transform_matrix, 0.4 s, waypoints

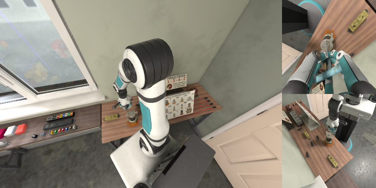R 407 -51 325, -4 -4 -100, 72 -69 0, 2, tips 0 -9 146, 9 -3 146, 5 7 147, -5 7 146, -9 -3 146. Base. Camera 0 137 1008, 49 -42 -76, -65 -76 0
matrix: 0.689 0.724 -0.041 0.407 0.723 -0.690 -0.041 -0.051 -0.058 -0.001 -0.998 0.325; gripper: 0.002; thumb: 0.000 -0.009 0.146; index: 0.009 -0.003 0.146; middle: 0.005 0.007 0.147; ring: -0.005 0.007 0.146; little: -0.009 -0.003 0.146
base: 0.000 0.000 0.000

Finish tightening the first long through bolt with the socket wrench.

matrix: 0.036 0.998 -0.041 0.396 0.999 -0.036 -0.006 -0.076 -0.008 -0.041 -0.999 0.326; gripper: 0.019; thumb: 0.000 0.011 0.132; index: -0.017 0.005 0.125; middle: -0.013 -0.017 0.124; ring: 0.012 -0.017 0.124; little: 0.019 0.007 0.123
